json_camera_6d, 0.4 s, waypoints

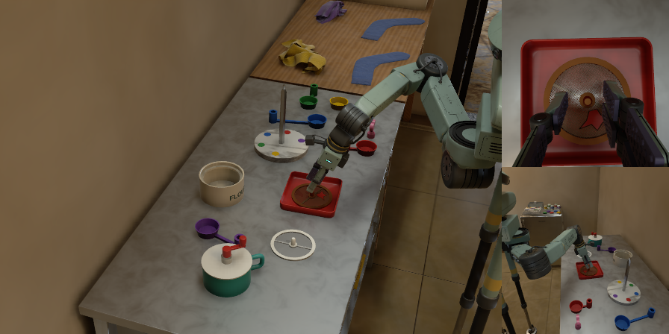R 183 44 1852, -36 69 63, 29 -55 78, 38. Base. Camera 1965, 1 -82 -58
{"arm": {"position": [0.183, 0.044, 1.852], "rotation": [-0.887, -0.462, 0.003, 0.291, -0.553, 0.780], "gripper": 0.038}, "base": [0.000, 0.000, 0.000]}

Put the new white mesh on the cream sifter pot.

{"arm": {"position": [0.141, 0.088, 1.722], "rotation": [-0.940, -0.268, -0.210, -0.018, -0.577, 0.817], "gripper": 0.040}, "base": [0.000, 0.000, 0.000]}
